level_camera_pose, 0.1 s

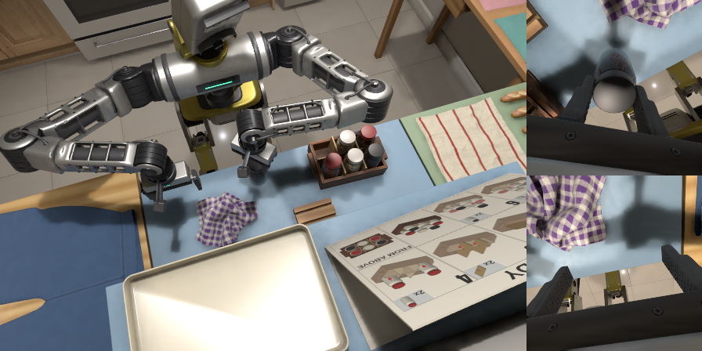R -268 868 324, 0 100 0, -96 0 -28, 110. L -55 878 406, 0 100 0, -88 0 48, 46. Base. Camera 1849, -4 92 39, 100 4 0
R433717331500600500404500472110 L486719351500600500412500548046 B500500500

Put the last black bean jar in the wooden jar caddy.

L493713354500600500413500549036
